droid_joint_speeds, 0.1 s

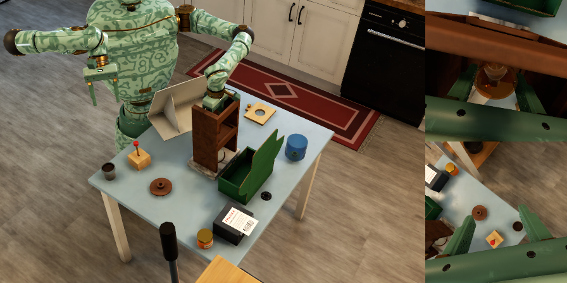R joints 141 47 -104 112 -121 102 -140, 529 -220 451, 53 -7 -84, -14 -99 0, 67. L joints 107 34 -94 86 130 -109 119, 561 182 260, 0 0 -100, 53 -85 1, 57. Torso joints 269. Base. Camera 1701 -325 1402, -64 28 -72, 39 92 1

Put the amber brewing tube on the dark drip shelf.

[0.00, 0.00, 0.00, 0.00, 0.00, 0.00, 0.00, 0.39, -0.05, 0.01, 0.00, 0.01, -0.06, 0.04, -0.02, 0.57, 0.000, 0.000, 0.000, 0.00]
